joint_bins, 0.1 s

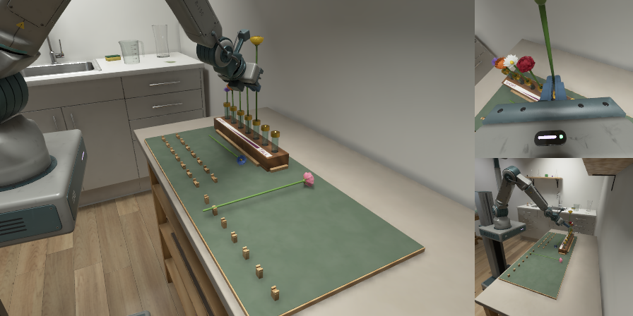R joints 19 39 38 113 -21 -15 -12, 663 198 1043, 66 50 -57, 60 -80 0, 4. Torso joints 588. Base. Camera 312 -679 1273, 28 85 -44, 95 -32 -2

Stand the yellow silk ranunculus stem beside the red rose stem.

125 133 124 128 128 123 126 14 128 128 128 128
